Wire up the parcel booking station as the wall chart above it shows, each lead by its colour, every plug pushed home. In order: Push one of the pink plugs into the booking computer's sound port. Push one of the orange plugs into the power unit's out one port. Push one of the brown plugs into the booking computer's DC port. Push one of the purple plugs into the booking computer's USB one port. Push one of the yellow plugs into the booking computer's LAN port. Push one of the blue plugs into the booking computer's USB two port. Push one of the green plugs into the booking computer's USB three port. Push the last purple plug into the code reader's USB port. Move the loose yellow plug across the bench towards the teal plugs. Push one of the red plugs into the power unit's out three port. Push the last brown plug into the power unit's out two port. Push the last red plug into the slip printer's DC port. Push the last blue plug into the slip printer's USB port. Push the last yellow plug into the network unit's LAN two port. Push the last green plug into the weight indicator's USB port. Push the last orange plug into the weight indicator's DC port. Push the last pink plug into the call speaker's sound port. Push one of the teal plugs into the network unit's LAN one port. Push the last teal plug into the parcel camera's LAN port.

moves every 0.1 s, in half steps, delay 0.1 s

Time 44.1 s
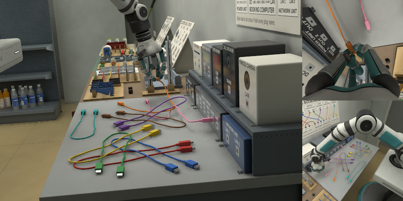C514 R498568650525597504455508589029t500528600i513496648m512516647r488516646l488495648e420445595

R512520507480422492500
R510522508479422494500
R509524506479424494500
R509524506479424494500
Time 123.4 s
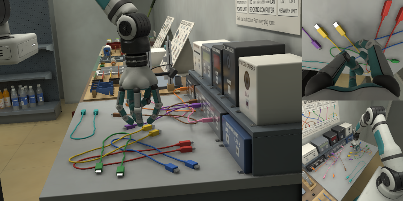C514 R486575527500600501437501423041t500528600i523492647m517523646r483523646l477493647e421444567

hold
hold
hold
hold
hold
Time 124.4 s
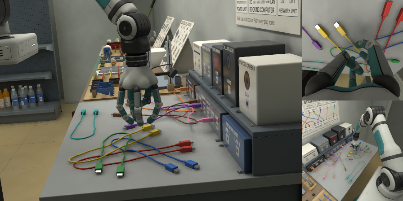C514 R486575527500600501437501423041t500528600i523492647m517523646r483523646l477493647e421444568

Rm497495501r504495501
hold
Rm497495500r504495500
Rm497496499r503496499
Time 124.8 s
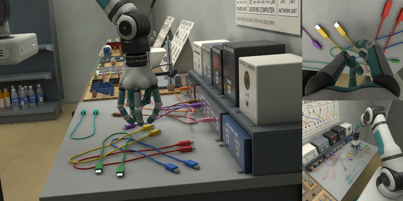C514 R486575527500600501437501423035t500528600i523492647m514520647r486519647l477493647e421444568

hold
hold
hold
hold
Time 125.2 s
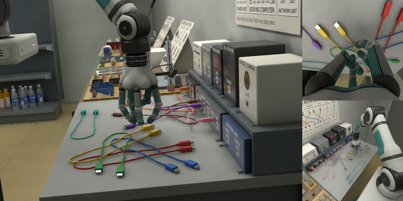C514 R486575527500600501437501423030t500528600i523492647m512517646r488516646l477493647e421444568

hold
R508510516498502499500
R519522534
R524528542
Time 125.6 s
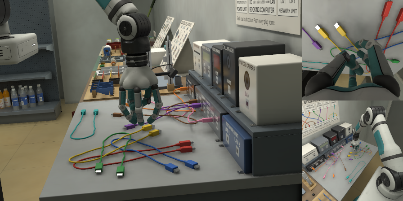C514 R487576529501600500436501423030t500528600i523492647m512517646r488516646l477493647e423445569

R522526537500502500500
R514532525
R506538511
R503532503
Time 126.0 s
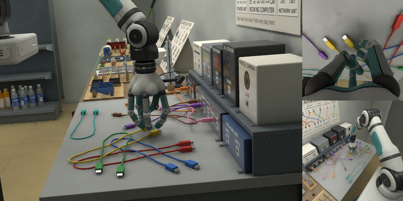C514 R491584536500600500435500424030t500528600i523492647m512517646r488516646l477493647e427450570

R499522502
hold
R497502501
hold
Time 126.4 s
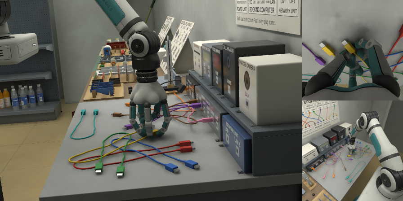C514 R491588536500600500435501424030t500528600i523492647m512517646r488516646l477493647e428452570

hold
Rl500499499
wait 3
Ri494502500l505502500
hold
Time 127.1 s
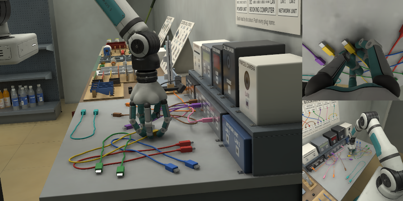C514 R491588536500600500435501424030t500528600i523493647m512517646r488516646l477492646e428452570

Rl505502500
Ri494502500l506502500
Ri494502500l506502500
Rl506502499
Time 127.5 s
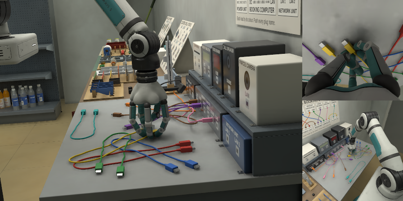C514 R491588536501600500435501424030t500528600i516495647m512517646r488516646l484494647e428452570

Ri493502499l505502500
Ri493502498l506502499
Ri491503496l506502499
Ri489503494l508501498
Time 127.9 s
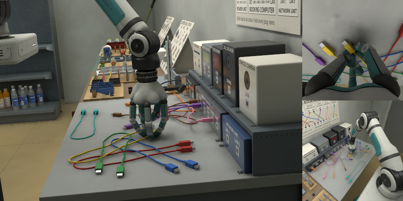C514 R492588536501600500435501424030t500528600i514496648m512517646r488516646l485496648e428452570

Rl510501496
Ri490501494l511501494
R498496499i490499494
R501472498500502500500
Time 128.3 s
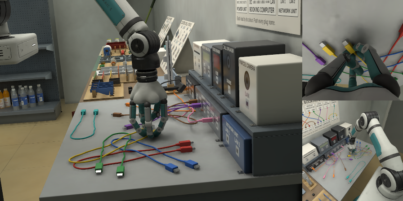C514 R491588536500600501435501424030t500528600i514497648m512517646r488516646l486496648e428452570

R505440493501510498500
R517412485505530489500
R533402472508552481500
R558430452511564479500
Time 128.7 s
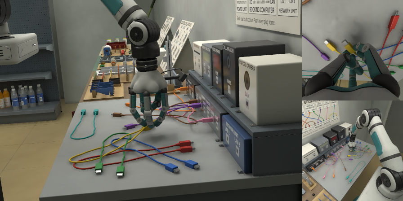C514 R495574534506600502425506435030t500528600i514496647m512517646r488516646l486496648e423444571

R578474436512566477500
R573532443512564477500
R558570459511558479500
R544574481507542483500
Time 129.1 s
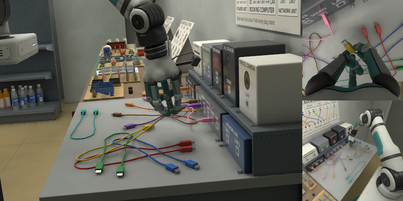C514 R510573522523597504405523477030t500528600i514496647m512517646r488516646l487496648e426455564

R535556495502522490500
R521528502500508496500
R506510502
R499498502
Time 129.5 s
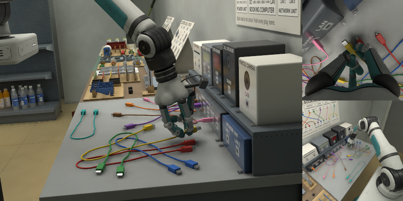C514 R517583520529596502405529492030t500528600i514496647m512517646r488516646l487496648e429462563

hold
hold
hold
hold
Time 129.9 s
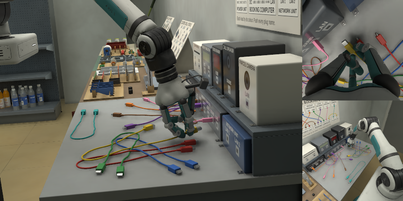C514 R516583521529596502405529492030t500528600i514496647m512517646r488516646l487496648e429462563

hold
hold
R523502513502502490500
R546506525506504481500
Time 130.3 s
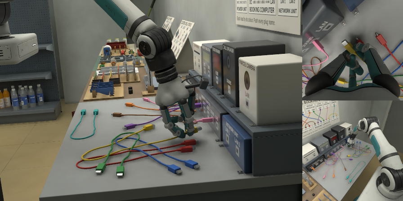C514 R518583521531595502405532493030t500528600i514496647m512517646r488516646l487496648e429462563

R546506521
R531498508
R516496504501500498500
hold
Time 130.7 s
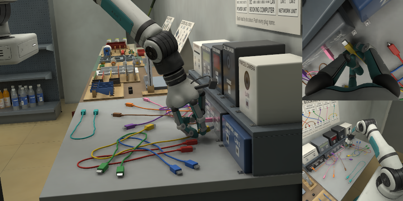C514 R526584524537593504407537495030t500528600i514496647m512517646r488516646l487496648e431466564

hold
hold
hold
hold
hold
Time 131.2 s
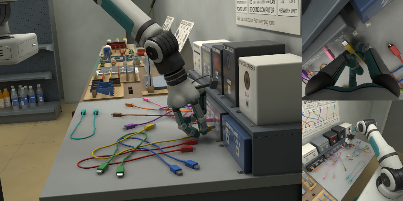C514 R526584524537593504407537495030t500528600i514496647m512517646r488516646l487496648e431466564

hold
R502498501
R506498500
R510498502
R512496503501498498500
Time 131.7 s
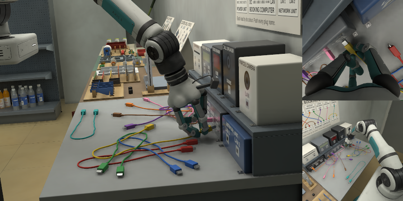C514 R527584524537593504407537495030t500528600i514496647m512517646r488516646l487496648e432468564

R507492503
R502488501500500496500
R499484502498500495500
R499484502498498495500
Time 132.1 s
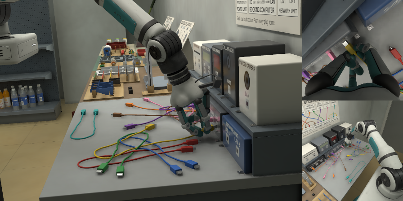C514 R528583524539592504408539494030t500528600i514497647m512517646r488516646l487498647e432467564

R499488502
hold
hold
hold
